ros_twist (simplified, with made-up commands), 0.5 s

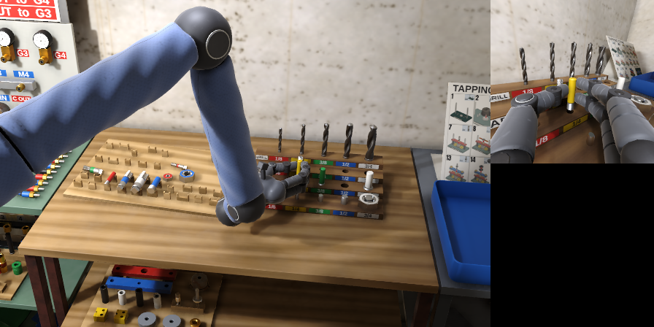R 125 -1146 85, 11 -99 1, -99 -11 1, 8, tips 0 -17 176, 15 15 178, -15 14 178. Base. Camera -827 -118 967, 64 -56 -53, -66 -76 1

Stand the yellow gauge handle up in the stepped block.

twist: {linear: {x: 0.001, y: -0.001, z: -0.020}, angular: {x: -0.02, y: 0.01, z: 0.00}}
gripper: {position: 0.000}
thumb: {thumb_x: 0.000, thumb_y: 0.000, thumb_z: 0.000}
index: {index_x: 0.000, index_y: 0.000, index_z: 0.000}
middle: {middle_x: 0.000, middle_y: 0.000, middle_z: 0.000}
cmd_vel: {linear: {x: 0.000, y: 0.000}, angular: {z: 0.000}}
